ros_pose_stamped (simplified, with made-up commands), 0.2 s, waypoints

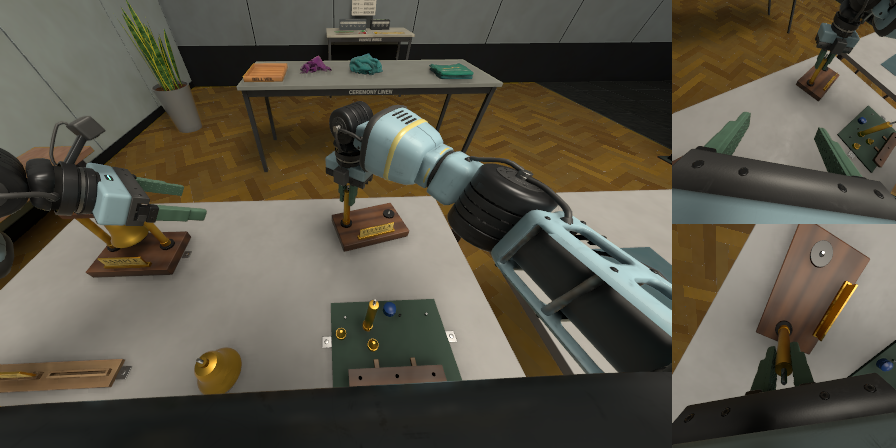R 631 -56 954, 0 0 -100, -61 -79 0, 19. L 488 262 1085, 53 -55 -65, -72 -70 1, 90. Base. Camera 165 -3 1366, 67 -3 -74, -4 -100 0
right_pose: {position: {x: 0.6310, y: -0.0558, z: 0.9540}, orientation: {x: -0.946, y: 0.324, z: 0.001, w: 0.001}}
right_gripper: {position: 0.0187}
left_pose: {position: {x: 0.4884, y: 0.2616, z: 1.0854}, orientation: {x: 0.836, y: -0.352, z: 0.385, w: 0.169}}
left_gripper: {position: 0.0899}
base: {forward: 0.0000, left: 0.0000, turn_left: 0.000}

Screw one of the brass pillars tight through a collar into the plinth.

right_pose: {position: {x: 0.6309, y: -0.0559, z: 0.9540}, orientation: {x: -0.943, y: 0.332, z: 0.001, w: 0.001}}
right_gripper: {position: 0.0107}
left_pose: {position: {x: 0.4884, y: 0.2615, z: 1.0854}, orientation: {x: 0.836, y: -0.352, z: 0.385, w: 0.168}}
base: {forward: -0.0002, left: 0.0001, turn_left: 0.000}
